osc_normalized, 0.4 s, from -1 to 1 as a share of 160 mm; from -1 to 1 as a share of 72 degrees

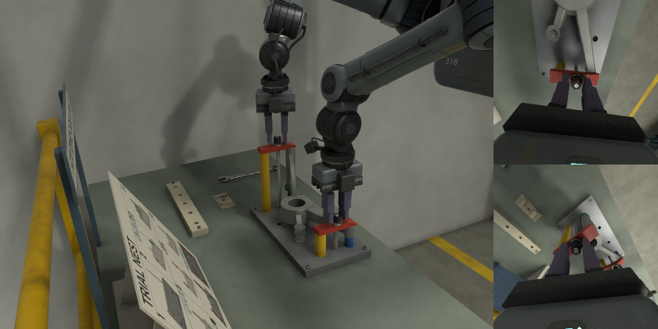R 493 -217 225, 0 0 -100, -89 46 0, 27. L 468 16 112, 0 0 -100, -100 7 0, 27. Camera 919 677 587, -32 -86 -40, -92 38 -6

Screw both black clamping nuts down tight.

[0.000, 0.000, 0.000, 0.001, 0.001, 0.645, 0.42, 0.001, 0.000, -0.004, -0.002, 0.001, 0.643, 0.42]
